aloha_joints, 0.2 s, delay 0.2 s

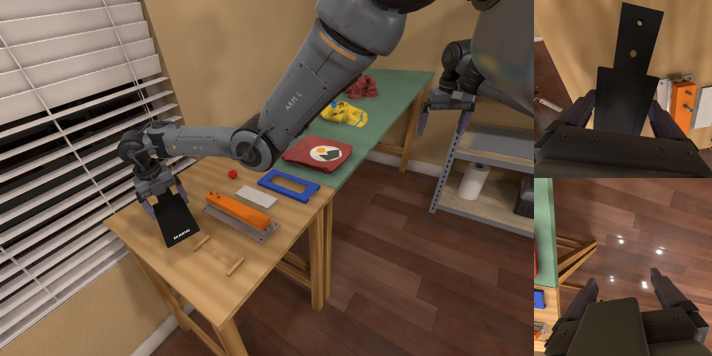R joints 20 -8 -37 89 16 -110 21, 463 17 172, 0 0 -100, 0 -100 0, 94. L joints 10 33 73 55 42 -93 107, 134 788 91, 4 -6 -100, 71 -70 7, 90. Torso joints 632. Base. Camera -341 304 575, 77 27 -58, 24 -96 -12
[0.173, 0.578, 1.280, 0.965, 0.735, -1.629, 1.865, 0.96, 0.346, -0.138, -0.637, 1.551, 0.286, -1.924, 0.374, 1.00, 0.632, 0.000, 0.000, 0.000]

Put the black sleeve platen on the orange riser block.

[0.025, 0.366, 1.048, 1.347, 1.009, -1.800, 2.013, 0.84, 0.346, -0.139, -0.637, 1.550, 0.287, -1.922, 0.374, 1.00, 0.632, 0.000, 0.000, 0.000]
